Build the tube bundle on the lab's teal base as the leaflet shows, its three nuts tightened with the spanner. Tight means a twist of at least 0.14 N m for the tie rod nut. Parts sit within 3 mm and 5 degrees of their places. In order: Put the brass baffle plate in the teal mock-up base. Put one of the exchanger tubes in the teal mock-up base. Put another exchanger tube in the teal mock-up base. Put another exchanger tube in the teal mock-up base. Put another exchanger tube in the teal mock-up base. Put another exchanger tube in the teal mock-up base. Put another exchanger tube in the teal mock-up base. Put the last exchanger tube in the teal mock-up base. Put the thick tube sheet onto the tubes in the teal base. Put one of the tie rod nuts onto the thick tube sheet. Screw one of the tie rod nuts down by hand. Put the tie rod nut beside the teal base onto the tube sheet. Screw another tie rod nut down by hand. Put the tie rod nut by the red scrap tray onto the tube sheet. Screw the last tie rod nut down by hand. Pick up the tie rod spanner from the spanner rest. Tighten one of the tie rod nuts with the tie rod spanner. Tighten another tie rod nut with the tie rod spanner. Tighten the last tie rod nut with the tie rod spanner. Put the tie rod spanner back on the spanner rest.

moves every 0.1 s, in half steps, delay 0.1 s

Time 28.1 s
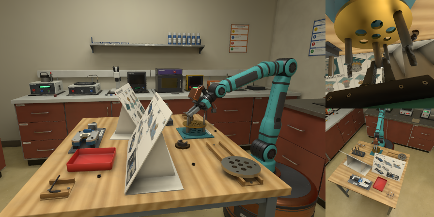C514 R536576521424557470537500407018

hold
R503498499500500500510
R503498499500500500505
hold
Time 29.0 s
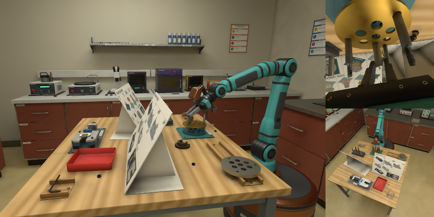C514 R537574522424557470537500407023

R528408517500500500503
R510416545501502498500
R487438577501506496500
R464462606503508497500
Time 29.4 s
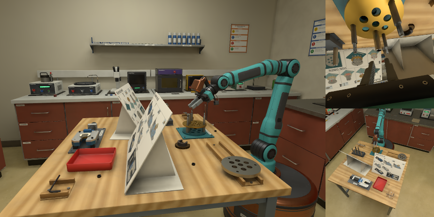C514 R539562527424558471536500407026

R451482625503508497503
R445490635503508497500
R443496639501508496500
R443496641
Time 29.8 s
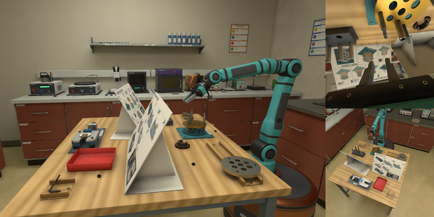C514 R532560543424560474533500406029

R443498641500506500504
R442498641
R443498641499504502500
R442498641499502504500
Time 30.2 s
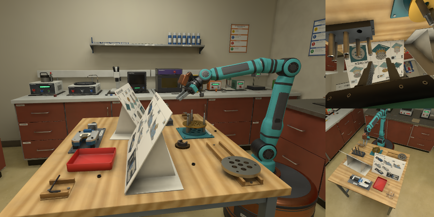C514 R523560564424560475531500405033

R444504635498502506503
R450532610
R459564577500502506500
R462586540
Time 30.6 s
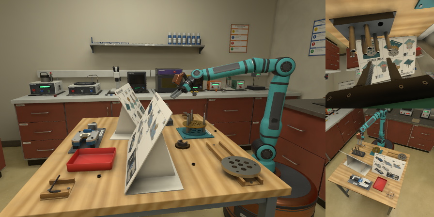C514 R515562584423558475530499405036

R462590513
R463572497
R469552492
R479530493
